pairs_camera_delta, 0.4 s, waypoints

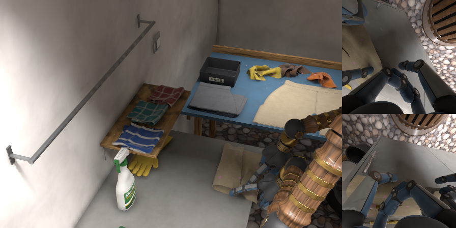R 404 280 1831, -30 78 54, -75 16 -65, 114, tips 0 -20 177, -25 0 112, 0 114 177, 17 0 145. L 359 365 1729, -33 60 73, 93 35 13, 114, tips 0 12 177, -26 0 110, 0 -122 173, 17 0 141. Base. Camera 2206, -1 -81 -59

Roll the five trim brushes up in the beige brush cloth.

R: position x=+0 y=+0 z=+0 rotation rx=+0.1 ry=+0.1 rz=-0.1 grip=-1 thumb thumb_x=+0 thumb_y=+0 thumb_z=+0 index index_x=-1 index_y=+0 index_z=+2 middle middle_x=+0 middle_y=-1 middle_z=+0 ring ring_x=+8 ring_y=+0 ring_z=-11 | L: position x=-10 y=-4 z=+2 grip=+1 thumb thumb_x=+0 thumb_y=+0 thumb_z=+0 index index_x=+0 index_y=+0 index_z=+3 middle middle_x=+0 middle_y=+0 middle_z=+0 ring ring_x=+7 ring_y=+0 ring_z=-11
